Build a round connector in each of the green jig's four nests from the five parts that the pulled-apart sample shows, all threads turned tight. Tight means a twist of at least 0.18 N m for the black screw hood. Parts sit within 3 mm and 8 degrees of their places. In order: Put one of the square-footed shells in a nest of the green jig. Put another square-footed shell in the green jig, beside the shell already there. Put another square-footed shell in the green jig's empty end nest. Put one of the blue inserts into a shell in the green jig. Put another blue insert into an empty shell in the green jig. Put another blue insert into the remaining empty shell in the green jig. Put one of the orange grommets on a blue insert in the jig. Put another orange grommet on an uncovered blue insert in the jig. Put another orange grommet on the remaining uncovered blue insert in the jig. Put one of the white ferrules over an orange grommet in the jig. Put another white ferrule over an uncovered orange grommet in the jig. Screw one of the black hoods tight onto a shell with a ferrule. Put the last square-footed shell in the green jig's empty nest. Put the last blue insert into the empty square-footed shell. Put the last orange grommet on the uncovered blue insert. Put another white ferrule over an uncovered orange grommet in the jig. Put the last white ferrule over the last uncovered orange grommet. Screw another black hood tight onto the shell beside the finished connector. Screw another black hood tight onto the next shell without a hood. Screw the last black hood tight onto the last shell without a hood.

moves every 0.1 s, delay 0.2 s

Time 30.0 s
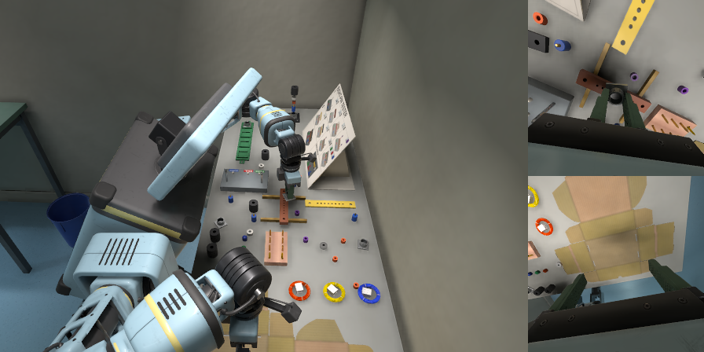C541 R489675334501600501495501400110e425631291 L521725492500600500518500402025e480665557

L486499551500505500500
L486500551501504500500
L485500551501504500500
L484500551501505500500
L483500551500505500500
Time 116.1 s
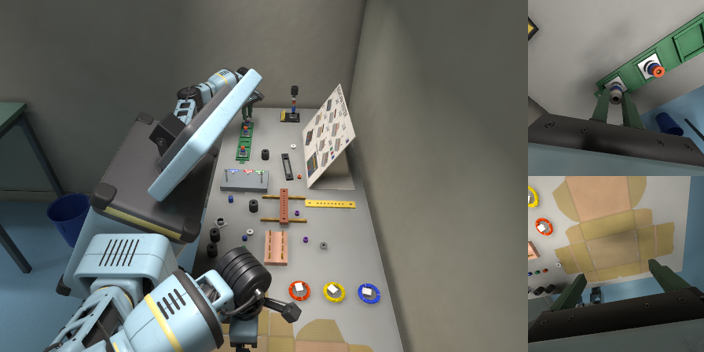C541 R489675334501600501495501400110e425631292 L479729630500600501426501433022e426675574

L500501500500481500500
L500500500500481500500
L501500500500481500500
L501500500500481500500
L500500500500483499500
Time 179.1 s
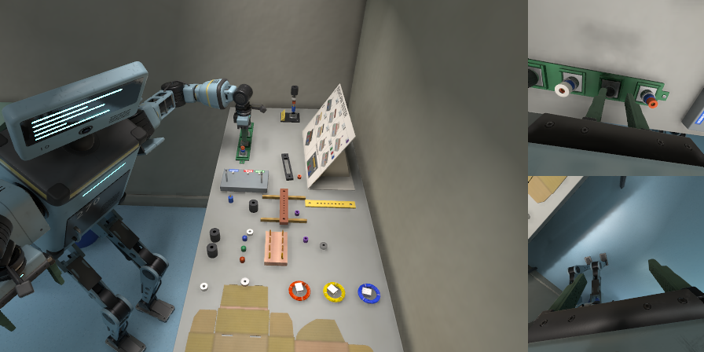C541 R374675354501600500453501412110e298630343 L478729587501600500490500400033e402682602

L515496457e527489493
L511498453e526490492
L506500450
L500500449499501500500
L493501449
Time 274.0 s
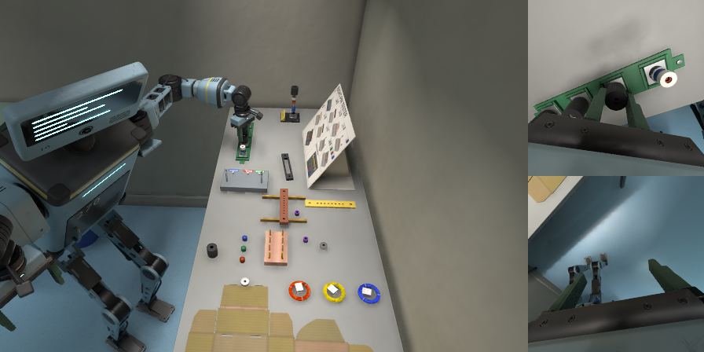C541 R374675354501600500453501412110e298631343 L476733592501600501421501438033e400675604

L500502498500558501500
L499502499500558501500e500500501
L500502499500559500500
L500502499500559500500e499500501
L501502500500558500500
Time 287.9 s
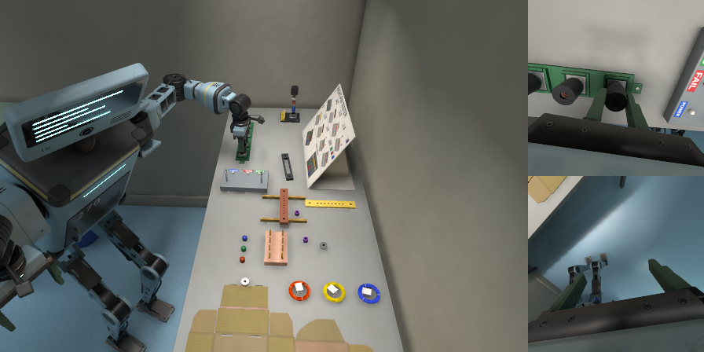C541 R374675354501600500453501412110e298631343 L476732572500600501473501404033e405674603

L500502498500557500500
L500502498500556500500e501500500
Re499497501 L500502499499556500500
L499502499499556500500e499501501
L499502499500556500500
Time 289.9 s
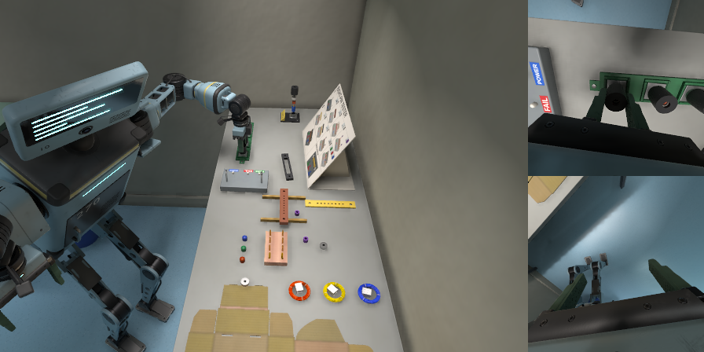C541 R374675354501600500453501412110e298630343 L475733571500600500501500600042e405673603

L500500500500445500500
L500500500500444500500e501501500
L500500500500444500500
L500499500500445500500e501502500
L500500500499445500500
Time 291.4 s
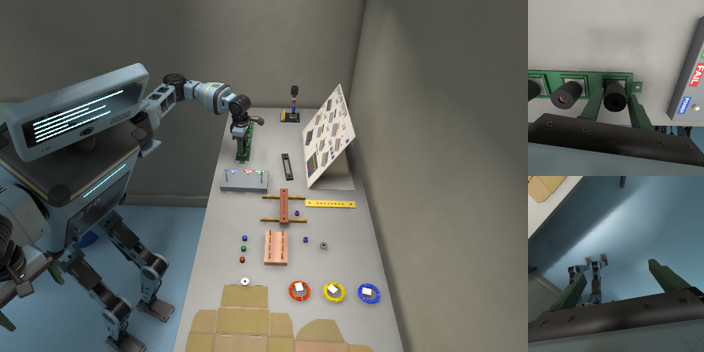C541 R374675354501600500453501412110e298631343 L475733571500600500495500400043e405673603

L501500500500445500500
L500501500500445500500e501500499
L500500500500444500500
Re500501499 L500499500499444500500e499503500
L500500500499448500500
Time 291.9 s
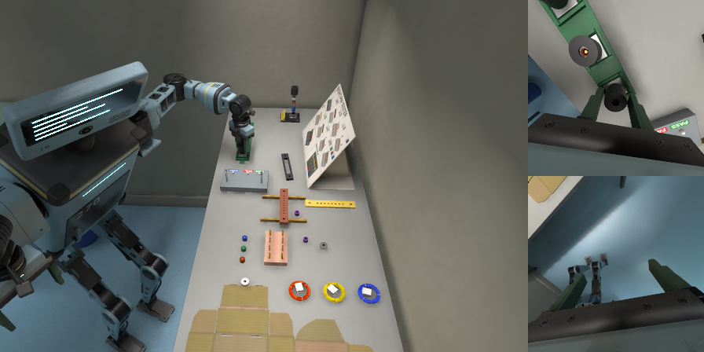C541 R374675354501600500453501412110e298631343 L476733571500600500577500437043e405674603

L500501500500465500500
L500500500500488500488
L500499500500519500500
L500500500500543500500e500501499
L500500500500554500500
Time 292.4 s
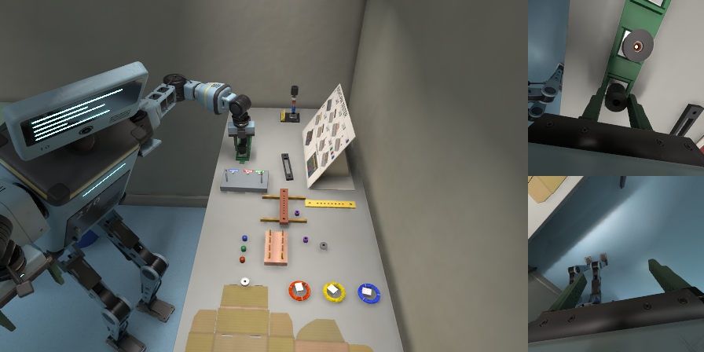C541 R374675354501600500453501412110e298631342 L476733571500600500600500504034e405674603

Re500499500 L500500500500556500497e500502500
L500500499500556500500
L500500499500555500500
L500500499500555500500e500499501
L500500499500556500500
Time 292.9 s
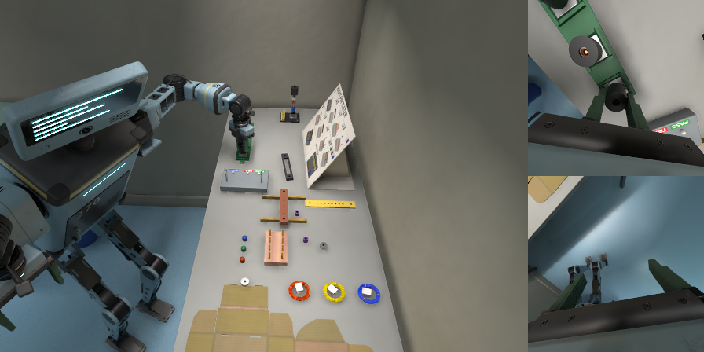C541 R374675354501600500453501412110e298631342 L475733571500600500563500422034e405674603

L500500499500556500500e500501501
L500500499500556500500
L500500499499555500500e500500501
L500500499499555500500
L500500498500556500500e500500501
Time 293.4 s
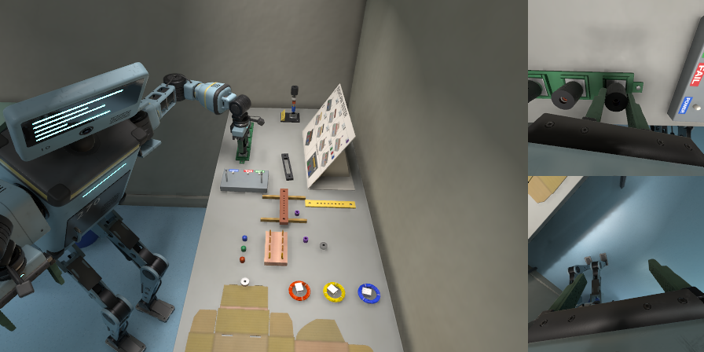C541 R374675354501600500453501412110e298631342 L475733572500600501465501406034e405674603

L500500498500556500500
L500500498499556500500e501501501
L500500498499556500500
L500500498499556500500e500501501
L500500498499556500500
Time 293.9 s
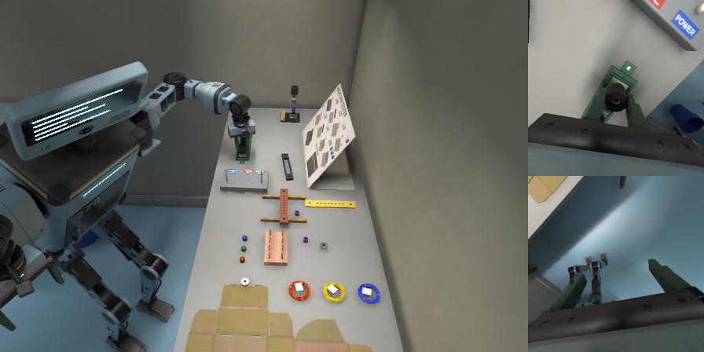C541 R374675354501600500453501412110e298631342 L476733572500600501400500493034e405673603

L499500498499555500500
L499500498500555500500e500501501
L499500498500556501500
L499500498499556501500
L499500498499556501500e499500501
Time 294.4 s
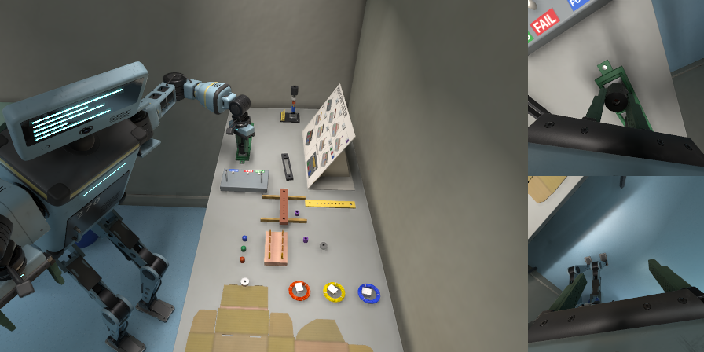C541 R374675354501600500453501412110e298631342 L476733572501600501435500576034e405673603

L499500499499552500500
L499500499499536500500
L499500499500517501500
L499500499500506501500
hold
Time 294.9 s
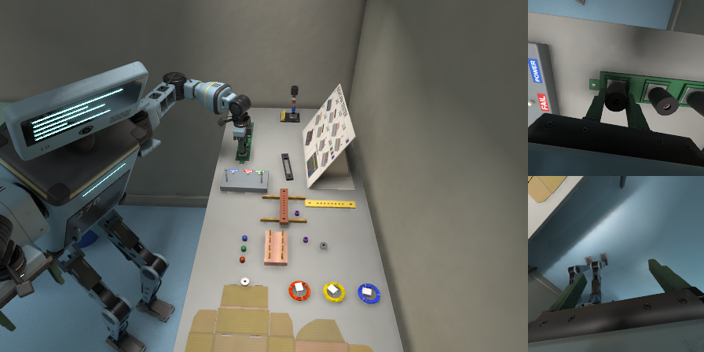C541 R374675354501600500453501412110e298631342 L476733572501600500524500597034e406672603

hold
L499500499499476500510e499504501
L499500499499453500500
L500500500500444500500
L500500500500444500500e500501501
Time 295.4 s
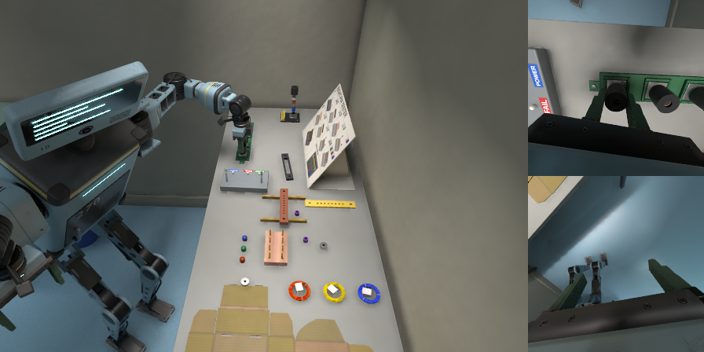C541 R374675354501600500453501412110e298631342 L476733571500600500504500600044e405673603

L500500500500445500500
L500500500499445500500e499502501
L500500500499444500500
L500500500500444500500e500501501
L500500500500445500500
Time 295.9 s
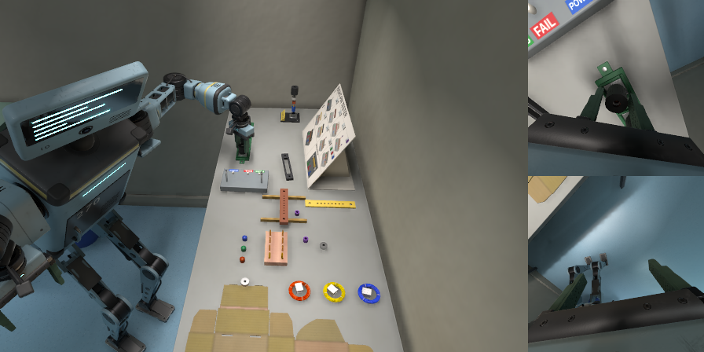C541 R374675354501600500453501412110e298631342 L476733571500600500422500562044e405673603

L500500500500445500500e500501501
L500500500500445500500
L500500500500444500500e500501501
L500500500500444500500
L500500500499445500500e500501501
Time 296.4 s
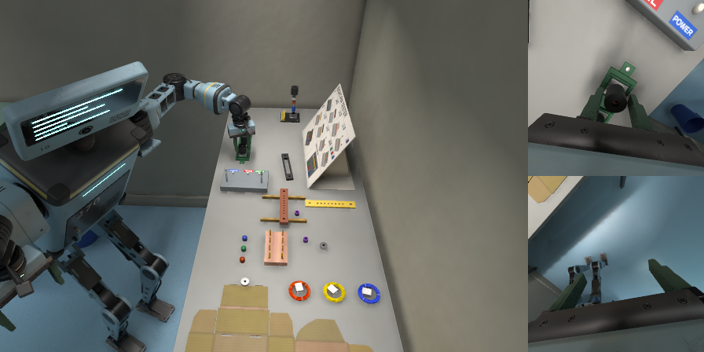C541 R374675354501600500453501412110e298631342 L476733571500600500411501455044e405673603

L500500500499445500500
L500500500500444500500e500502501
L500500500500444500500
Re500499500 L500500500500445500500e500503500
L500500500500445500500
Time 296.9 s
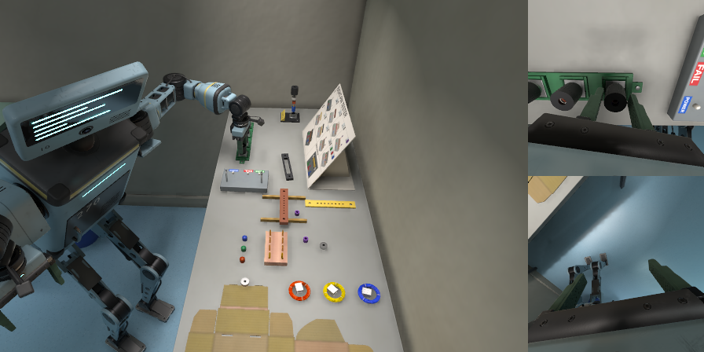C541 R374675354501600500453501412110e298631342 L476733571500600500494500400044e405674603

L500500500500444500500
L500500500499444500500e500501499
L500500500499444500500
Re500501499 L499500500500444500500e499503500
L500500500500448500500
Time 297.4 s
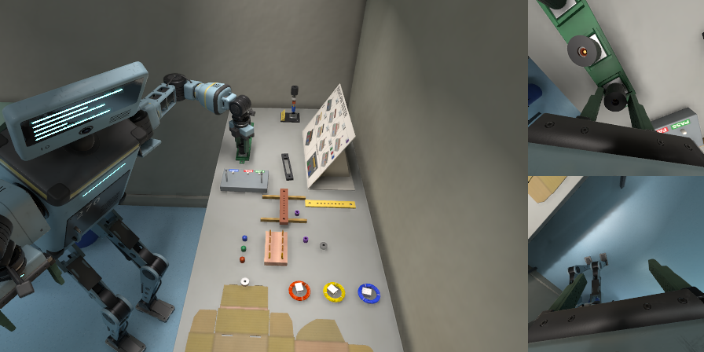C541 R374675354501600500453501412110e298631342 L476733571500600500577500436044e405674603

L500500500500464500500
L500500500500486500488
L500500500500517500500
L500500500500542500500e499501499
L500500500500554500497
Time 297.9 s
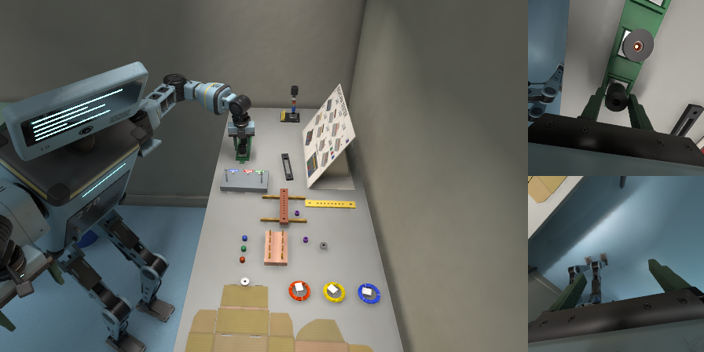C541 R374675354501600500453501412110e298631342 L475733571500600500600500504035e405674603

L500500500500556500500e500501499
L500500500500555500500
L500500500500555500500
L500500499500556500500e500499501
Re499497502 L500500499500556500500
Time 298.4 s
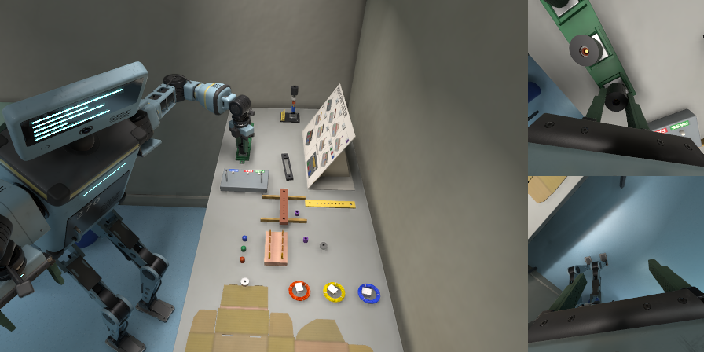C541 R374675354501600500453501412110e298631342 L475733572500600500564500423033e405674603

L501500499500556500500e500501500
L501500499500556500500
L500500499500555500500e500500501
L500500499499555500500
L500500498499556500500e500500501
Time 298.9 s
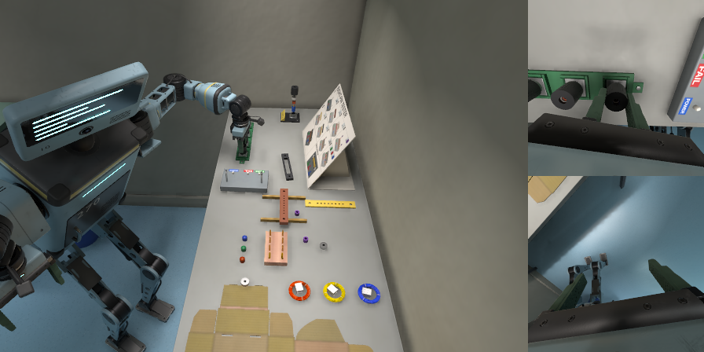C541 R374675354501600500453501412110e298631343 L475733572500600501466500406033e405674603

L500500498500556500500
L500500498500556500500e501501501
L500500498499556500500
L500500498499556500500e500501501
L499500498499556500500
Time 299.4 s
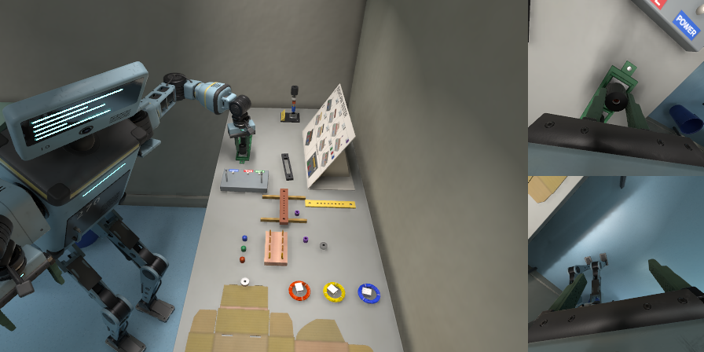C541 R374675354501600500453501412110e298630343 L476733572500600501402500482033e405673603

L499500498499556501500
L499501498500555501500e501501501
L499500498500555500500
L499500498499556500500
L499501498499556501500e500501501
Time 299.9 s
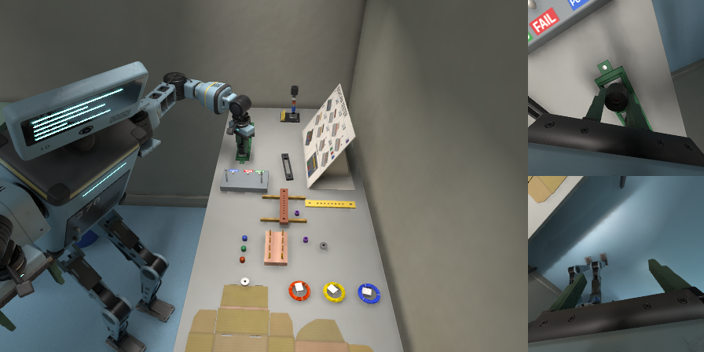C541 R374675354501600500453501412110e298630343 L476733572500600501434499575033e406673603

L499501499499552501500
L499500499499535501500
L499500499500517500500
L499500499500506500500
hold
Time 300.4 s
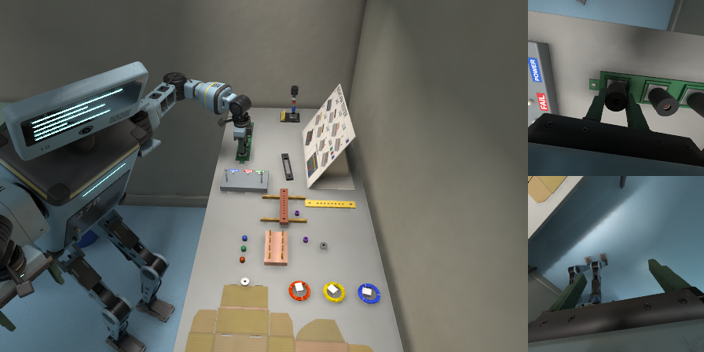C541 R374675354501600500453501412110e298630343 L476733572500600500520500598033e406673603

hold
L499500499499476501510
L499500499499453500500e501502500
L499500499500445500500
L499500501500444500500e500503501
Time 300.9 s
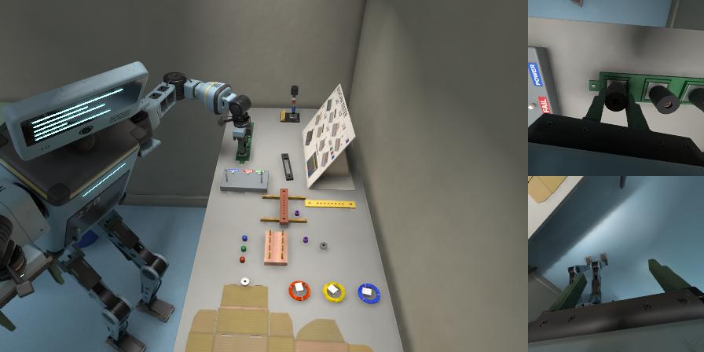C541 R374675354501600500453501412110e298630343 L476733572500600500512500599035e406672603

L500500500499444500500
L500500500499444500500
L500501500500445500500e501501501
L500500500500445500500
L500500500500444500500e501502501
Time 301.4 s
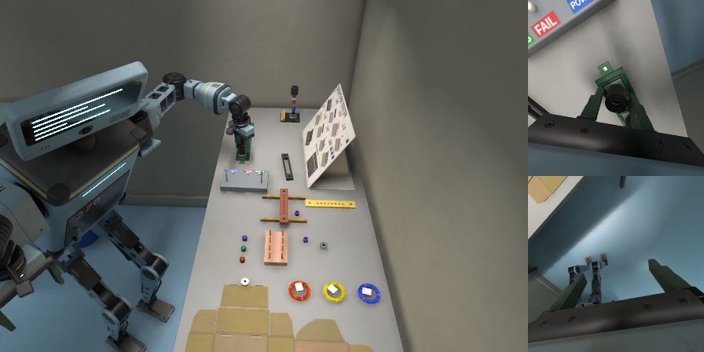C541 R374675354501600500453501412110e298630343 L475733571500600500415500552043e405673603

L500500500500444501500
L500500500500445500500
L500500500500445500500e500501501
L500500500500444500500
L500500500500444500500e500502501
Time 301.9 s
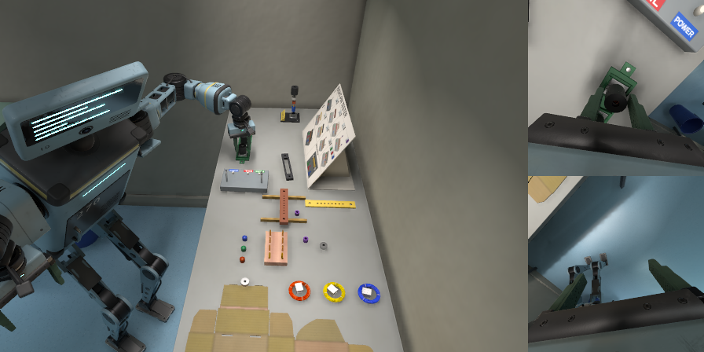C541 R374675354501600500453501412110e298630343 L475733571500600500411500454043e405673603

L500500500500445500500
L500500500499445500500e499501501
L500500500499444500500
Re500500499 L500500500500444500500e500503500
L500500500500445500500
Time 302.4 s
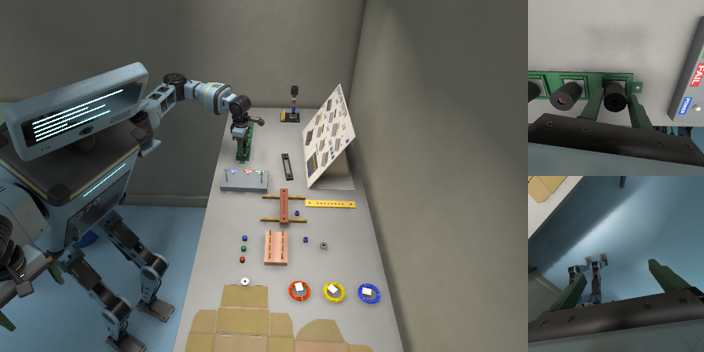C541 R374675354501600500453501412110e298631343 L475733571500600500485500401043e405674603

L500500500500445500500
L500500500500444500500e499501499
L500500500500444500500
L500500500500445500500e499502499
L500500500500448500500
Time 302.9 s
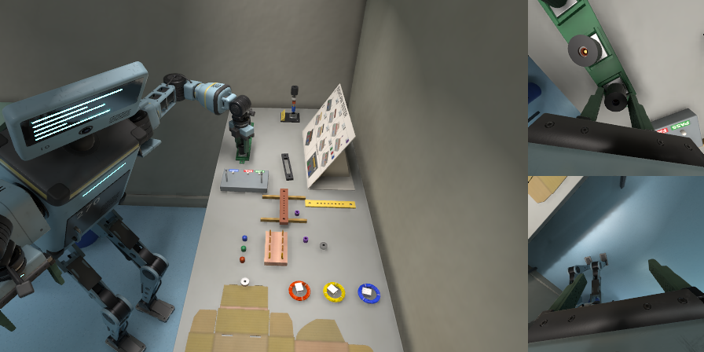C541 R374675354501600500453501412110e298631343 L476733571500600500584500446043e405674603

L500500500500464500500
L500500500500487500488
L500500500500517500500e500503499
L500500500500542500500
L500500500500554500500
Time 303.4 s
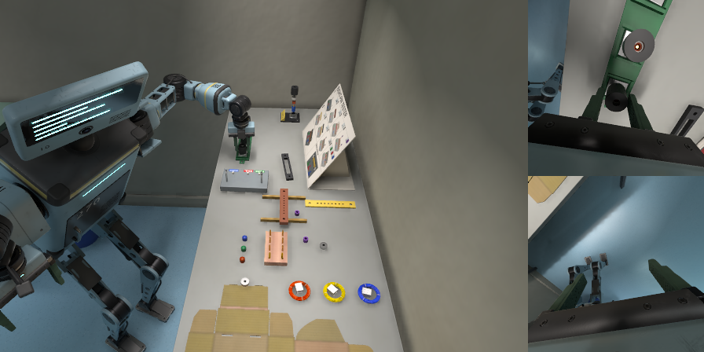C541 R374675354501600500453501412110e298631343 L476733571500600500600500504033e405674603

L500500500500556500497e500499499
L500500499500556500500
L500500499500555500500e499501499
L500500499500555500500
L500500499500556500500
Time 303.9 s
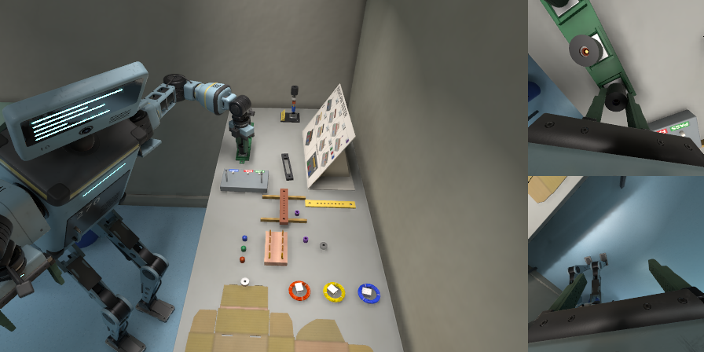C541 R374675354501600500453501412110e298631343 L475733572500600500564500423033e405674603

L500500499500556500500e500499501
L501500499500557500500
L501501498500559500505e502501501
L501501498500558500500
L500501498500558501507e502500501
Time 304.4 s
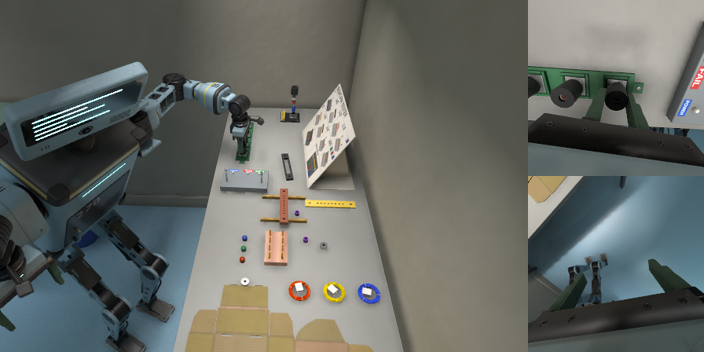C541 R374675354501600500453501412110e298631343 L475733572500600500468500405034e405673603

L500502498500559501505
L500501498500558501500e501500501
L500501498500559500500
L499502498500559500500e500501501
L499502500500559500500
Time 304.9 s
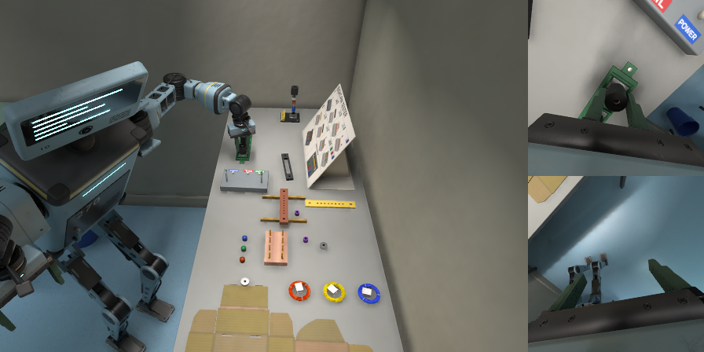C541 R374675354501600500453501412110e298631343 L476733572500600500402500478034e405673603

L500502500500560500500
L500502500501559500500e500500501
L501502500501559499500
L501502500500555500500
L501502500500539500500e500502501
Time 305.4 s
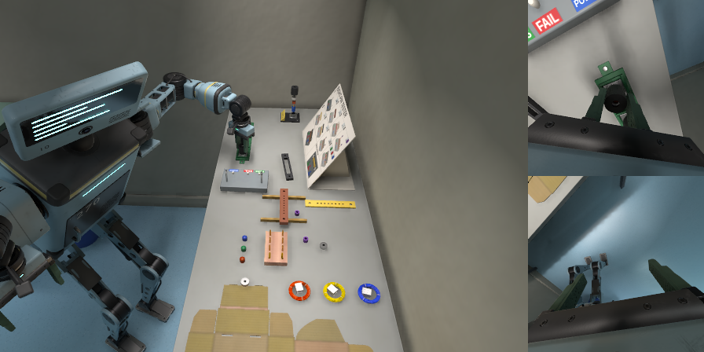C541 R374675354501600500453501412110e298631343 L475733571500600500432500573034e406673603

L501502499500521500500
L501502499500509500500
hold
hold
L501502499499502500512
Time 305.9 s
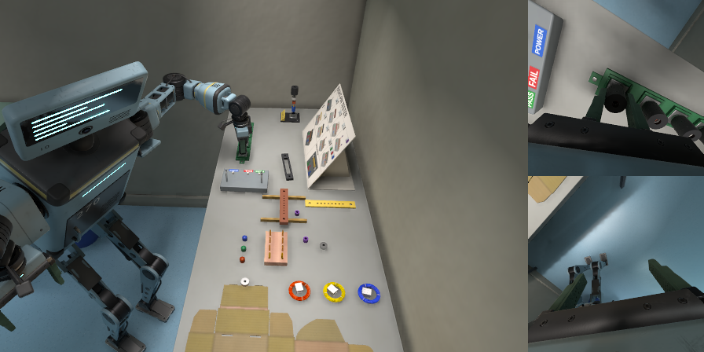C541 R374675354501600500453501412110e298631343 L475733572500600500481500598034e405673603

hold
hold
hold
L500498500
L500489500
